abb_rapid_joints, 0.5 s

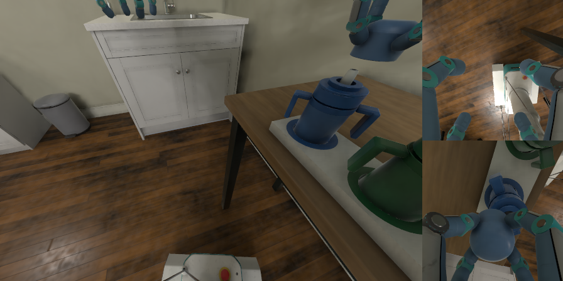R joints 83 63 -66 123 98 -92 -5, 377 -204 973, 0 -1 -100, 12 99 -1, 40, tips 0 -26 122, 25 0 122, 0 27 122, -27 0 122. L joints 92 41 -73 66 -84 93 -5, 574 190 986, 0 0 -100, 65 -76 0, 77, tips 0 46 122, 45 0 123, 0 -45 123, -45 0 123. Torso joints 408. Base. Camera 159 3 1002, 70 2 -71, 3 -100 0
T_ROB_R: MoveAbsJ [82.9,62.7,-66.1,122.7,97.9,-91.7,-5.4], vmax, fine, tool0;
T_ROB_R: g_MoveTo 39.9;
T_ROB_R: Set_thumb [0.0,-26.4,121.8];
T_ROB_R: Set_index [25.3,0.0,122.5];
T_ROB_R: Set_middle [0.0,26.9,122.3];
T_ROB_R: Set_ring [-27.0,0.0,122.5];
T_ROB_L: MoveAbsJ [91.9,41.3,-73.5,66.3,-84.1,93.3,-5.2], vmax, fine, tool0;
T_ROB_L: g_MoveTo 77.4;
T_ROB_L: Set_thumb [0.0,45.5,122.4];
T_ROB_L: Set_index [45.3,0.0,122.7];
T_ROB_L: Set_middle [0.0,-45.3,122.7];
T_ROB_L: Set_ring [-45.3,0.0,122.8];
Set_torso [408.2];
Set_base [0.0,0.0,0.0];

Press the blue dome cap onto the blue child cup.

T_ROB_R: MoveAbsJ [82.0,58.6,-67.7,124.4,95.0,-90.4,-0.3], vmax, fine, tool0;
T_ROB_R: g_MoveTo 25.3;
T_ROB_R: Set_thumb [0.0,-2.9,110.1];
T_ROB_R: Set_index [-10.6,0.0,100.5];
T_ROB_R: Set_middle [0.0,-8.8,100.9];
T_ROB_R: Set_ring [9.2,0.0,100.4];
T_ROB_L: MoveAbsJ [91.9,41.4,-73.5,66.3,-84.1,93.3,-5.3], vmax, fine, tool0;
T_ROB_L: g_MoveTo 77.7;
T_ROB_L: Set_thumb [0.0,45.7,122.4];
T_ROB_L: Set_index [45.7,0.0,122.7];
T_ROB_L: Set_middle [0.0,-45.9,122.7];
T_ROB_L: Set_ring [-45.9,0.0,122.8];
Set_base [-0.1,0.0,0.0];
